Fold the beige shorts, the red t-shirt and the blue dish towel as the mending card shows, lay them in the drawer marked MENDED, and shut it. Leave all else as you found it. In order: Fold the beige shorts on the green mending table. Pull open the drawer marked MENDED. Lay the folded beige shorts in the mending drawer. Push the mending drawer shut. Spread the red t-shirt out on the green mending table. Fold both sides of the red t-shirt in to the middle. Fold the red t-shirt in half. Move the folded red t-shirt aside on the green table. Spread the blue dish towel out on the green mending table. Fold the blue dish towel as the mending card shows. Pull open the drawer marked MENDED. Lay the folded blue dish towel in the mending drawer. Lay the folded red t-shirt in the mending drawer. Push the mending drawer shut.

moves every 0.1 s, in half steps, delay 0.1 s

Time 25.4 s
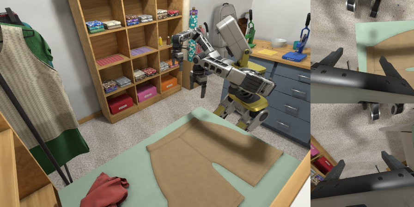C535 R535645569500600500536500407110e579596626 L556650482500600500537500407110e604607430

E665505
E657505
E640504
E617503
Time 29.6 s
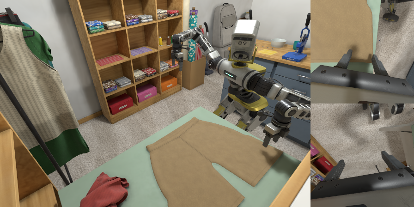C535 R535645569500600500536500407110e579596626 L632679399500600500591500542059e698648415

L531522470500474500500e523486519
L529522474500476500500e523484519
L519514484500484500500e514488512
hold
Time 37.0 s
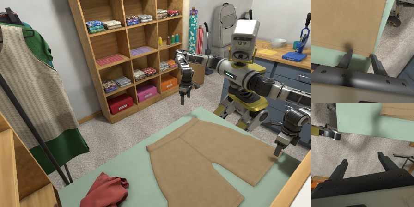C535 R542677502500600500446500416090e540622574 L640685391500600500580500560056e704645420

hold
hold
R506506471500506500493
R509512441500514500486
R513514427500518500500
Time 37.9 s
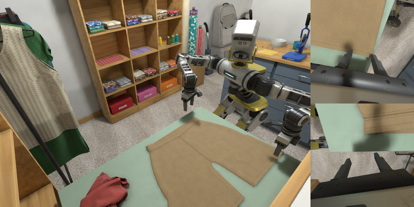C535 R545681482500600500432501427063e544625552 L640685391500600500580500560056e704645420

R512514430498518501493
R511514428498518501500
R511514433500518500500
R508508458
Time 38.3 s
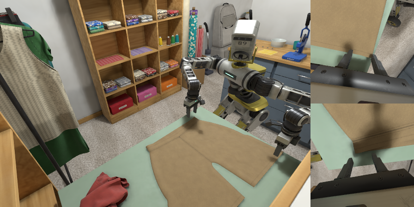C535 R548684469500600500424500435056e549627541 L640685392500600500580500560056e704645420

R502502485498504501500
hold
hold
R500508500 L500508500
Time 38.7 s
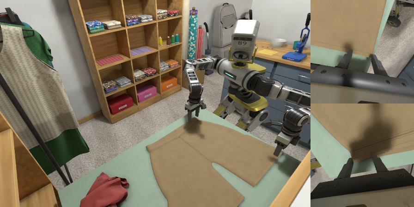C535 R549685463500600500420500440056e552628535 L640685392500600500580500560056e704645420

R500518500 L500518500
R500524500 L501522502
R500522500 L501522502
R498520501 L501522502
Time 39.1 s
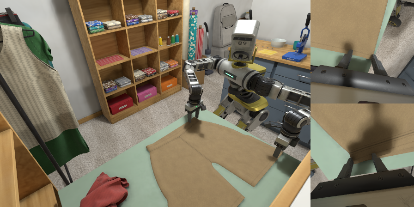C535 R549688463500600500420500440056e552630535 L640688392500600500580500560056e705644420

R500520500 L503520501
R500514500 L502512499
hold
hold
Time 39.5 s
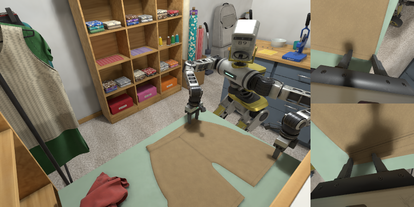C535 R548690463500600499420499440056e552631535 L640690392500600500580501560056e705644421

R500514500 L500512500
R500516500 L500514500
hold
L502516499
hold
L502516499502500499500
L500514500
R500512500 L500510500
R500506500 L500506500
L502504499
R500506500502500499490 L502504499502500499490
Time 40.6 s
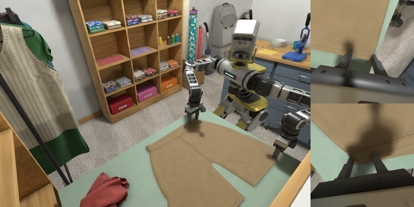C535 R548690463500600499420500440056e552631535 L640690392500600499580501560056e705644421

R500506500502500499490 L500506500502500499490
hold
R501506502500500500503 L500504500500500500503
R501506502500500500494 L500504500502500499494
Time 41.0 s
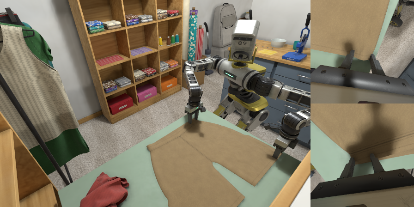C535 R548690463500600500420500440046e552631535 L640690392500600500580500560049e705644421

R501506502502500499490 L500506500502500499490
R500506500
R500506500502500499503
hold
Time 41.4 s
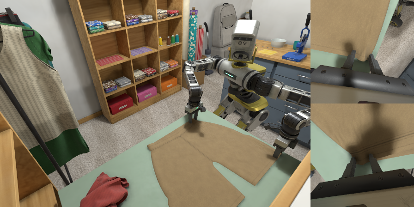C535 R548690463500600500420500440039e552631535 L640690392500600500580501560040e705644421

R500506500500500500492 L502504499502500499494
R500506500500500500490
hold
R501506502502500499503
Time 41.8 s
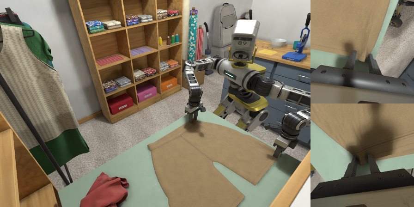C535 R548690463500600499420500440032e552631536 L640690392499600500580500560034e705644421

R501506502502500499495 L502506499499500498492
hold
hold
hold
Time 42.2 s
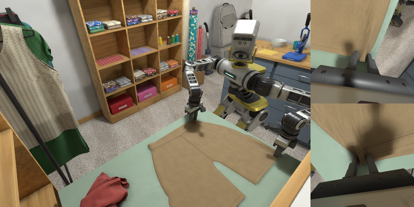C535 R548690463500600499420500440028e552631536 L640690392500600499580501560026e705644421

R500506500503500501490 L503504501502500499493
R500506500503500501490
R500506500500498500503
hold
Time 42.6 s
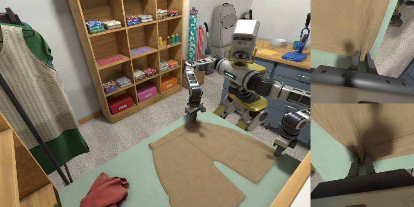C535 R548690463500600500420500439021e552631535 L640690392500600500580501560020e705644421

R500506500502500499490 L500506500502500499492
R500506500502500499490
hold
hold
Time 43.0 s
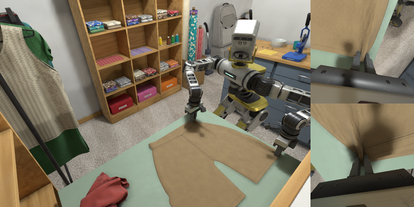C535 R549690463500600500421500439012e552631535 L640690392500600500580500560013e705644421

R501506502502500499494 L502506499500500500493
R501506502502500499494 L502506499500500500493
R500506500500500500495 L501506497500500500495
R498506501 L499506498501500497495
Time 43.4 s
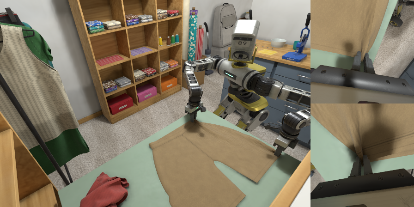C535 R549690463500600500421500439009e552631535 L640690392499600500580501560010e705644421

L500506500501498497495
hold
L502506499500500500500
hold
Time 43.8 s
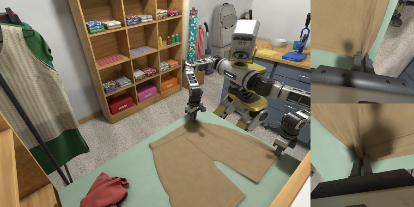C535 R549690463500600499421500439009e552631536 L640690392500600500580500560009e705644421

hold
hold
R510498508500500504500 L505484501498500504500
R518488515497500507500 L510462506495500508500
R523480519493500509500 L511448507493500509500
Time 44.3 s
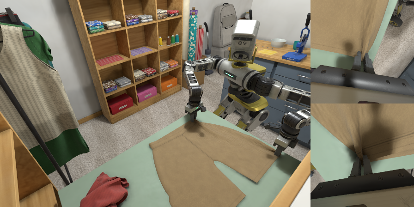C535 R549690464499600499421499439009e551630536 L640689392499600499580501560009e706644422

R521476520493500509500 L510446508493500509500e517492518
R523478519493500509500e494468525 L510448508493500509500e516482519
R522476517493500509500 L510448508493500509500e517480518
R520476518493500509500e497478511 L509448507493500509500e516478519
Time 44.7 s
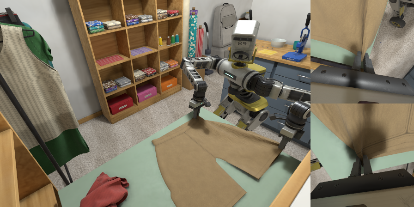C535 R554686468493600494421491439009e549625542 L642678394492600494579510560009e710643426

R519476517493500509500e498476520 L509450507493500509500e515476521
R519476517493500509500e500474519 L508450505493500509500e515476521
R519474517493500509500 L508450505493500509500e515476521
R518474515493500509500 L506452506493500509500e508488514
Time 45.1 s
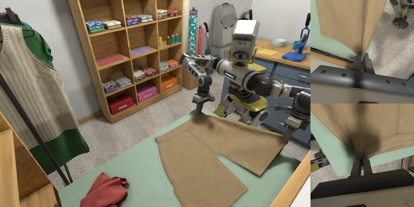C535 R558680471486598489422482440009e548619547 L644667395486598489578518559009e713638430

R518474515493500509500 L506452506493500509500e507492512
R518472515493500509500 L507452503494500510500e508490514
R518472515495500508500 L507452503493500509500e507478516
R517472513495500508500 L507452503493500509500e506482515
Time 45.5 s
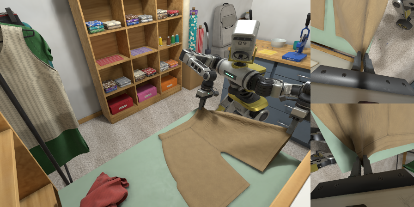C535 R563674475479596483424473441009e549612551 L645655396478596484577527558009e715634434

R517472513493502509500 L505452504493500509500e505494509
R517470513493500509500 L505452504493500509500e502498503
R517468513493500509500 L505452504493500509500
R515468514495500508500 L507454503495500508500e502486508
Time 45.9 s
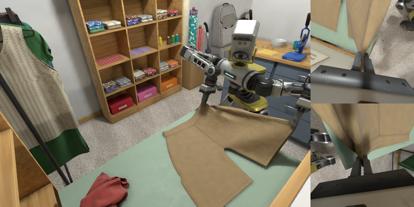C535 R567668477473594479425466443008e551607554 L647645397473594479575534557009e716632436

R515468514495500508500 L507454503495500508500e506474518
R514468512493500509500 L505454504493500509500
R514468512493500509500 L504454502492500510500
R516468511493500509500 L504456502493500509500
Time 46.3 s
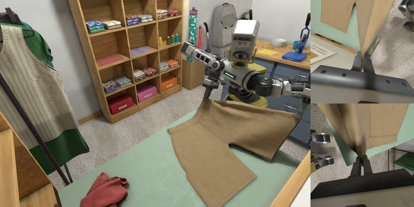C535 R569661480468591475427460445008e552604556 L647636398468592476573540555009e717629438

R514466512496500509500 L504456502493500509500
R513466511495500508500 L504456502493500509500
R512468509495500508500 L503458501495500508500
R507480508496500505500 L501474502496500505500
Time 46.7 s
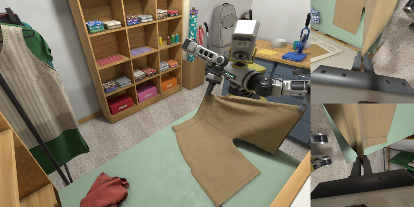C535 R573654482463588471430453446008e554599559 L648627399462588471570548553009e716628438

R502492503
hold
hold
hold
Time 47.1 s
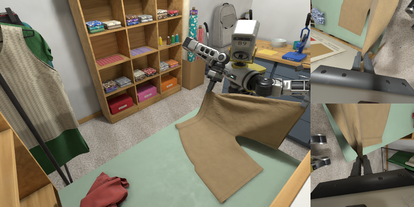C535 R574652483461587469431450447008e555597560 L648623399460587470569550552009e716627438

hold
hold
hold
hold
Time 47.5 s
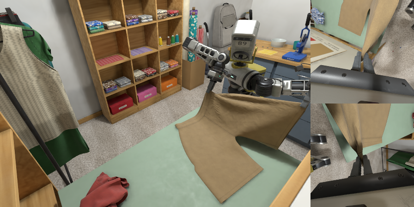C535 R574652483461587470431450447008e555597560 L648623399460587470569550552009e716627438

hold
hold
hold
hold
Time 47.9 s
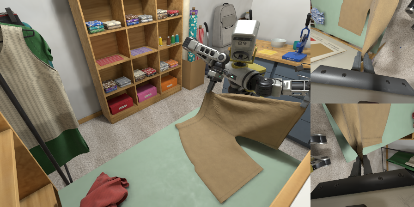C535 R574652483461587470431450447008e555597560 L648623399460587470569550552009e716627438

hold
hold
hold
hold
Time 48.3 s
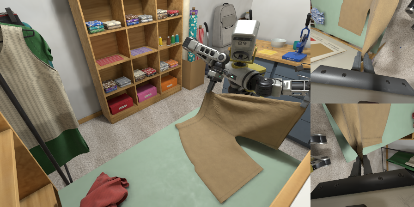C535 R574652483461587470431450447008e555597560 L648623399460587470569550552009e716627438

hold
hold
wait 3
R490502494503502498500 L476500484495500508500
R480504486504502495500 L454500469489502516500
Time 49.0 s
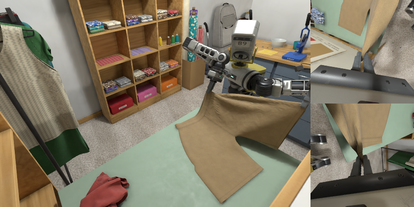C535 R573652483461587470431451447008e555598559 L647623398458585469568552551009e716627437

R475508482505502492500 L444504464486502520500
R475506485505502492500 L445506465486502520500
R475506485508502493500 L446508467486502520500
R475508485508502493500 L446508467486502520500
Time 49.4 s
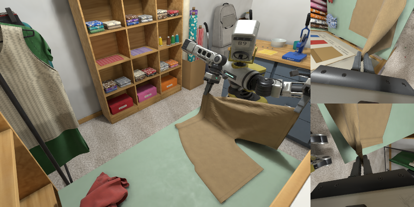C535 R568653480465590474428456446008e554600558 L636625391448577463562564545009e714631433

R476508484506502494500 L447510466486502520500
R476508484505502492500 L448510468486502520500
R476510484505502492500 L450512467486502520500
R476510487505502492500 L451514469488502519500
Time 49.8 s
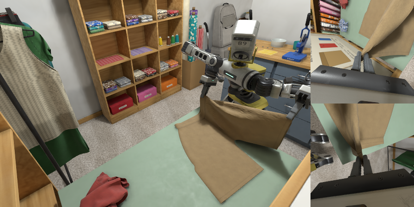C535 R563655476470593479425463446008e553603555 L625627384437564457552577537009e713635430

R477510485504502495500 L449514470
R476510484504502495500 L450516471502500499500
R475512485 L452522470505500492500
R475514485502502496500 L454524469505502492500
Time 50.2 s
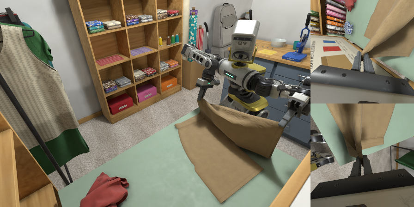C535 R558657473474595483422468446008e552606552 L614630377434560456549580535009e709635425

R477514485502500496500 L452526470505502492500
R477514485504500495500 L452528470505502492500
R475514485502502496500 L452532470506500494500
R476516484502502496500 L455532471504500495500
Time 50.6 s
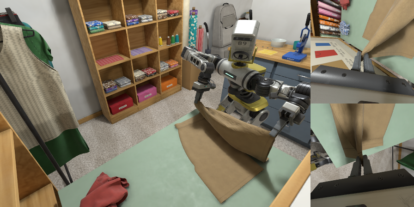C535 R553660470476596485421472445009e551610549 L604636371437566459554575537009e700634417

R477518485502502496500 L456534473503502493500
R477516485502502496500 L456536473505502492500
R477516485502502496500 L456538473505502492500
R478518487504500495500 L459538473505502492500
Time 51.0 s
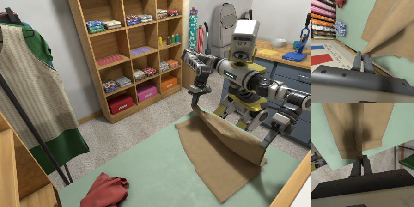C535 R547664466480597487419476446009e552614545 L593645364440571463559571540009e687636408

R478520487504500495500 L460536475503500493500
R479520489502502496500 L461536477505500492500
R479520489502502496500 L461538477506502490500
R479518489 L462538476506502487500
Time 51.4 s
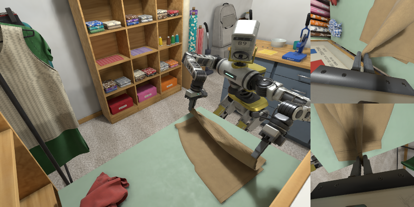C535 R543668464482598490418479446009e552617542 L585652360443575466562566542009e679638404

R481520488501500497500 L463538478508500486500
R481522488501502497500 L463540478508500486500
R481524488502502496500 L463542478507500484500
R481524488502502496500 L466544478507500484500e435510492
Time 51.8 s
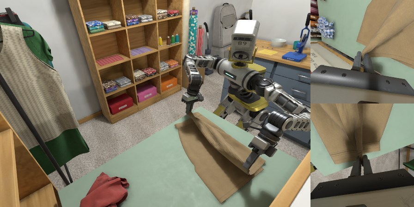C535 R539673461485599491417483447009e553622537 L576662354453584472570555545009e661645400

R482522490502502496500 L467542480508502486500
R482524490 L467542480508502486500
R482526490501500497500 L467548480507500484500
R482528490502502496500 L467548480507500484500
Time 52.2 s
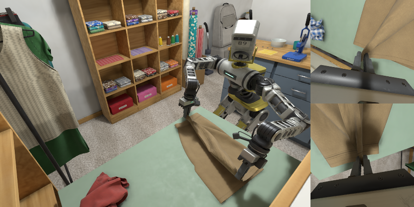C535 R535679458488599493416486447009e554626533 L569672350462590478576544548009e647646400

R482526490502502496500 L470548481507500484500
R485526490 L470548481508502486500
R486524492501500497500 L472546484506502487500
R486524492 L475542485505500488500
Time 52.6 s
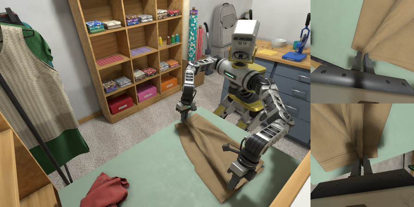C535 R532684456490599494416488448009e556629530 L564681346471594483581533549009e634646402

R490518494501502497500 L484532489504498491500
L494516494
hold
hold
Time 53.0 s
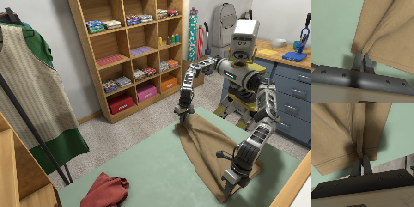C535 R530687456491599495415490448009e558633527 L561687345476596485582528550009e621643407

hold
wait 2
R499500498499500503500 L495500496498502504500
R497500499499500505500 L490500492497502507500
R496500498497500507500 L488500491495500508500
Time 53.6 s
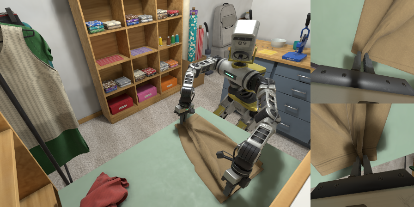C535 R530687455489599494415488448009e558632527 L560687344474595484582530549009e621643407

R495500499496500505500 L486498492495498508500
R495500499496500505500 L489500490493500509500
R493502497497500507510 L489500490495500508510
R492500495497500507506 L489500490496500509506
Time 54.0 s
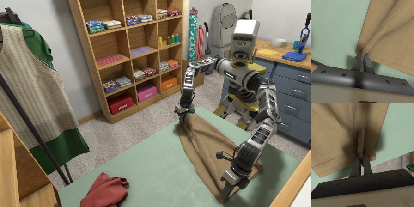C535 R529687455486599491416484449009e557632529 L558687342469593481580536548009e622644406

R491498496495500508515 L486496492494500510513
R490496494494500510500 L489494493493500509500
R488496491493500511516 L489492493493500509529
R488496491493500511500 L487494494494500510500
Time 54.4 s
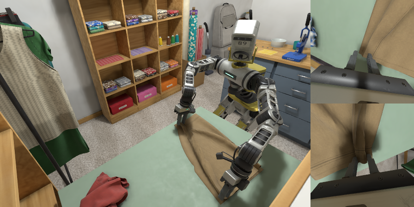C535 R527686453479597487417475450044e555631531 L555685340463590477577544546044e624646405

R486496492493500511500 L487494494494500510500
R486496492494500510500 L489494493494500510500
R486496492494500510500 L489496493495500508500
R488496491493498509500 L486498492495500508500
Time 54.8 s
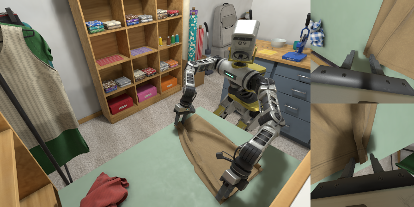C535 R524685452472595483419467451044e555630532 L553684339457586474574550545044e626647405

R486498492493500509500 L484496493495500508500
R485498490496500509500 L486498492495500508500
R488498491496500509500 L489498493495500508500
R486498492493500509500 L486498492496500509500
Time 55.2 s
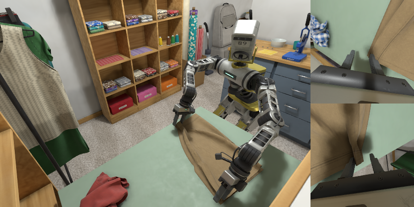C535 R521685450466592480422460452044e555629532 L550684337452583471571556543044e625648405

R486498492493500509500 L488498491495500508500
R491500493 L492500495496500505500
hold
L500500500
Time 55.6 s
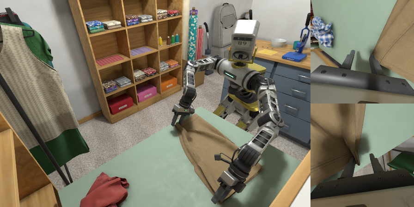C535 R519685449462589477424455453044e555630532 L548684336449580468568560541044e626649405

hold
hold
hold
R489500493498500504500 L499494498
R480498486495500508500 L499488498
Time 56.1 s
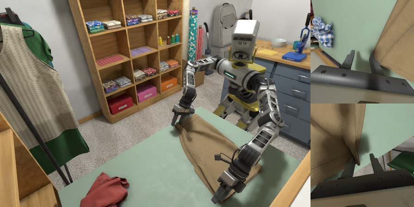C535 R519685449462589477424455453044e555630532 L548684336449580468568560541044e626649405

R480498486495500508500 L497482499
R482498490495500508500 L500478500
R486498492496500509500 L502470503501502497500
R492496495495500508500 L506464506500506493500
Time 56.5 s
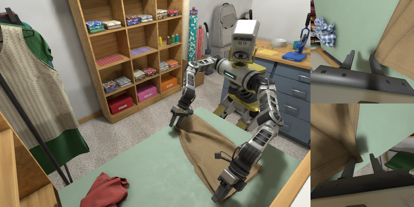C535 R515684446456586474427449455044e556631530 L547679336449580469569560541044e624646405

R496486500498498504500 L510456513501506490500
R497476507503496501500 L513450518501506490500
R502464511506494499500 L518448522501506490500
R505456516507494496500 L522450524502506492500
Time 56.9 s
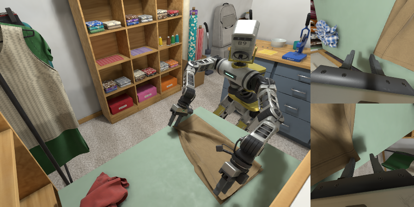C535 R514681446455585473429447453044e555628532 L550669339453583471574555538044e625640405

R505448520507494496500 L524458528502506492500
R506448522507494496500 L525466530501506490500
R507454524505494497500 L524474532502508487500
R507460528507492496500 L523478535503508486500
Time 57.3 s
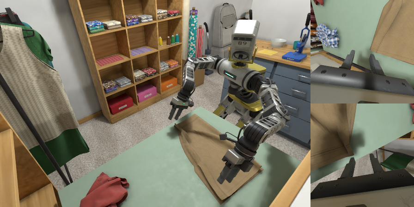C535 R515671450458587475430451448044e554623534 L554662344457586474579550536044e628639404

R509470534510488494500 L525482539505510485500
R507476540513484490500 L530484543507510484500
R508480549513484487500 L531486549507510484500
R511482558514484489500 L533486552505510485500
